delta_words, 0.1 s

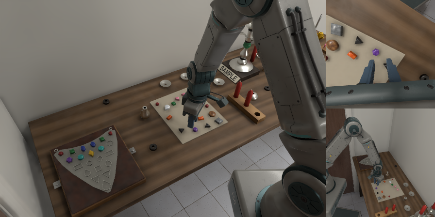R 121 686 610, -1 100 0, -46 -1 -89, 25. Base. Camera 746, 2 71 70, 100 -2 0

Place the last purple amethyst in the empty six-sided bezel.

R right 13 down 15 away 4 tipaway 0 B500500500
